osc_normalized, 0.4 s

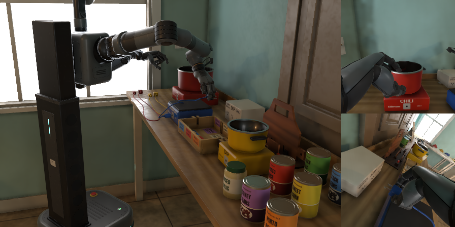R 400 -535 132, 12 -9 -99, -54 -84 2, 19, tips 18 28 123, 25 63 124, 6 62 124, -14 43 56. L 507 -131 228, 15 -75 -65, -86 23 -46, 24, tips 16 -18 124, 26 -74 125, 6 -43 75, -13 -40 66. Base. Camera -987 -1452 574, 73 61 -31, 65 -76 1

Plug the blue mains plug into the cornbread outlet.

[0.204, -0.151, -0.266, -0.015, 0.016, 0.012, 0.91, 0.000, 0.000, 0.000, 0.000, 0.000, 0.000, 0.000, 0.000, 0.000, 0.000, 0.000, 0.000, 0.000, 0.000, 0.000, 0.000, 0.000, 0.000, 0.50, 0.000, 0.000, 0.000, 0.000, 0.000, 0.000, 0.000, 0.000, 0.000, 0.000, 0.000, 0.000, 0.000, 0.000, 0.000]
